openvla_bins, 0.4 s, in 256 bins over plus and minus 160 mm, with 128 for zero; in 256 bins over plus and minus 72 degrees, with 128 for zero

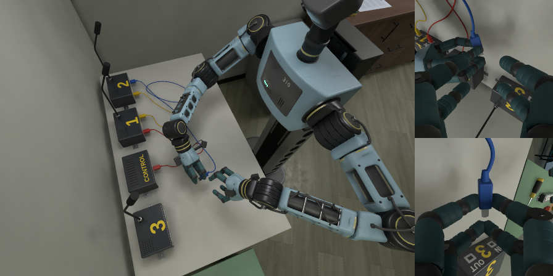R -36 159 825, 37 87 33, 45 15 -88, 6, tips 19 -10 129, 19 12 130, -19 4 130, -19 -4 130. L 37 164 752, -59 5 80, 28 95 15, 34, tips 18 25 131, 19 -25 131, -19 -25 131, -19 25 131. Base. Camera 903, 3 -47 -88

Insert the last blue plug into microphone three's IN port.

113 134 122 120 139 141 0 128 128 128 128 128 128 128 128 128 128 128 128 113 129 148 128 128 128 77 128 128 128 128 128 128 128 128 128 128 128 128 128 128 128
